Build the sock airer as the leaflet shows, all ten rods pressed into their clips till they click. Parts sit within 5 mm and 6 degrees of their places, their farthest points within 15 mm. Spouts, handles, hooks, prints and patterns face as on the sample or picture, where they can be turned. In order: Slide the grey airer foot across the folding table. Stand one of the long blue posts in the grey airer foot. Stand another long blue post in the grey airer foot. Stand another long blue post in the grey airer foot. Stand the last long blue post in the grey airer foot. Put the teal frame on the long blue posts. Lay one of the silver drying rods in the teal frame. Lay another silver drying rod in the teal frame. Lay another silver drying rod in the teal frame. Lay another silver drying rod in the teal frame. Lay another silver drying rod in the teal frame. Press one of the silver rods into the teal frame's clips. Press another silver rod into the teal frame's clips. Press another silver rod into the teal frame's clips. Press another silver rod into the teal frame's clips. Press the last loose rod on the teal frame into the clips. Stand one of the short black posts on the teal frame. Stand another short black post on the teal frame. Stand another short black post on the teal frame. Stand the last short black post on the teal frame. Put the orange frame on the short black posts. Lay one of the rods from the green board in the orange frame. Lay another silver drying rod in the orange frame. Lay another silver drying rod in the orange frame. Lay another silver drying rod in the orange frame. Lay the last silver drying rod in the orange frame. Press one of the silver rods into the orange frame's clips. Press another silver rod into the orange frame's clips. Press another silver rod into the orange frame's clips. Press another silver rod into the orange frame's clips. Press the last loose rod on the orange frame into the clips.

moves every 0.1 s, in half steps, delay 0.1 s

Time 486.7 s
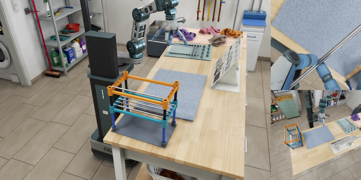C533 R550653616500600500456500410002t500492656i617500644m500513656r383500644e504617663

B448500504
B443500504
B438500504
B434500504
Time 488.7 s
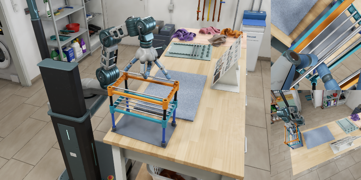C533 R512653514500600500460500408002t500492656i617500644m500513656r383500644e464617560

hold
hold
hold
hold
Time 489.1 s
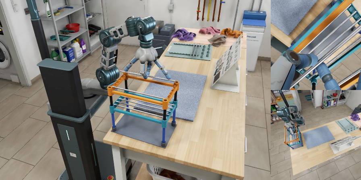C533 R512653515500600500460500408002t500492656i617500644m500513656r383500644e464617560

hold
R491500479
R483502453
R475504431500502500500
R471508421
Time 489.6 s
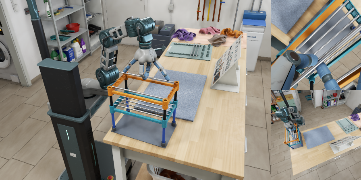C533 R509653508500600500460500408002t500492656i617500644m500513656r383500644e464617555

R476514433
R483520453
R491514479t500510494m500475483
hold
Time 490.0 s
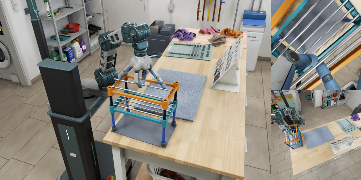C533 R504656496500600500459500409002t500492656i617500644m500513656r383500644e463618549

hold
hold
hold
R503510502500502500500
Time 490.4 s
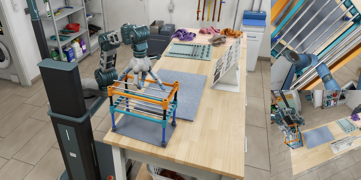C533 R504656496500600500459500409002t500492656i617500644m500513656r383500644e463618549

R504518505
R504518505
R502512501
R500506500
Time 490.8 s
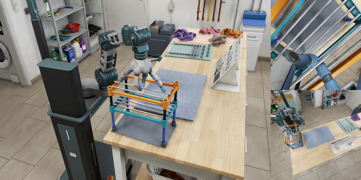C533 R505659497500600500458500409002t500492656i617500644m500513656r383500644e463618551

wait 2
R500500500
hold
R500502500t500505497i497500503m500487492r503500503
R497504501t500499500i499500500m500499500r499500500
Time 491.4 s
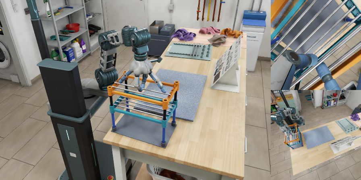C533 R505660497500600500458500409002t500492656i617500644m500513656r383500644e463618551

R497506501t500498500i499500500m500502500r501500500
Rt500496500i497500502m500504500r499500499
R500498500t500491500m500505499
R500488500i505500496m500505500r496500496
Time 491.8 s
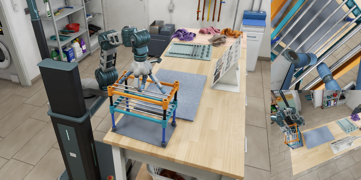C533 R505661497500600500458500409009t500488657i616500645m500517657r383500644e463618551

R500478500i508500494m500501501r495500496
R500470500t500498501i507500494m500500501
R500474500i504500496r497500497
hold
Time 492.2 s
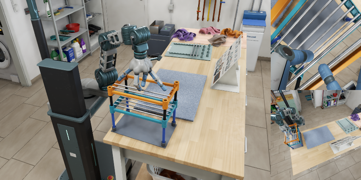C533 R505656497500600500459500409019t500481657i622500640m500519657r377500639e464618549

hold
Ri501500499
hold
R502500504500498500500t500501500
R514500520500492500500t500505498i499500500m500493497r501500500
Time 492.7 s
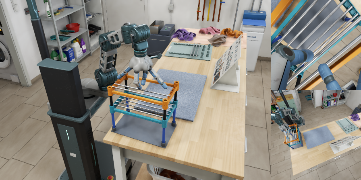C533 R505655497500600500459500409019t500481658i624500638m500519657r376500638e464618549

R528498539500486500500t500502500i500500499m500497500r500500499
R546500565500478500500t500505497i498500501m500492496r502500501
R559502582500472500500t500499500i501500499m500502501r499500499
R564506594500468500500t500499501i500500501m500502502r500500501
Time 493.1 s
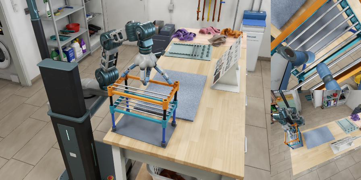C533 R514656509500600500473500404009t500486656i623500639m500513655r377500639e467618555

R562510597500466500500m500503502
R555516601500466500500i501500500r499500500
R552522603500466500500
R547528603501466498500
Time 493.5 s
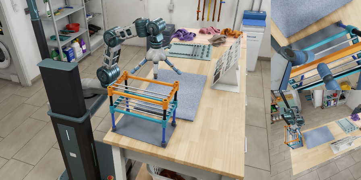C533 R527659529500600500497500400014t500484658i624500638m500516657r376500638e469618566

R543534603501466498500e497496542
R536538603500466500500
R529542602500466500500
R527548603501466498500
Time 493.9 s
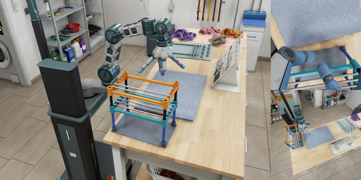C533 R536667551500600500522500402014t500484658i624500638m500516657r376500638e469617575

R524552603501466498500
R521552600500466500500
R522552602500466500500
R522552602500466500500
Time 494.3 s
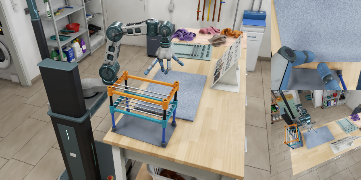C533 R541678572500600500546500411014t500484658i624500638m500516657r376500638e470617583

R522552602500466500500
R523552601501466498500e521506528
R523552601501466498500
R521552600501466498500
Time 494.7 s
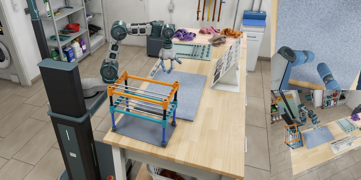C533 R547689593500600500566500425014t500484658i624500638m500516657r376500638e475618590

R522552602500466500500
R522552602502466501500
R523552601503466499500
R521552600501466498500
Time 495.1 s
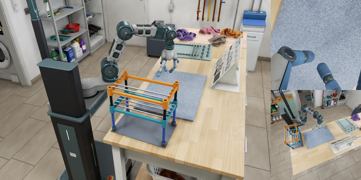C533 R552701615499600500583500444014t500484658i624500638m500516657r376500638e483623600

R520552601501466498500
R521552600501466498500
R521548593501468498500
R518540577501474498500
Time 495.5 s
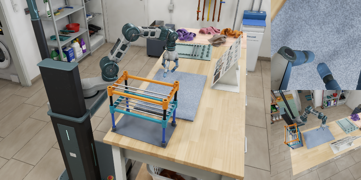C533 R557711635500600500594500466014t500484658i624500638m500516657r376500638e491630611

R514530556501482498500
R506516529
hold
R500498500500500500500
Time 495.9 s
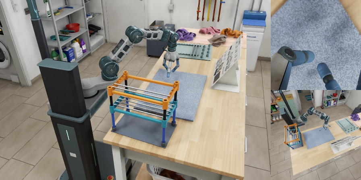C533 R559716643500600500596500474014t500484658i624500638m500516657r376500638e494634616

hold
hold
hold
B502500500
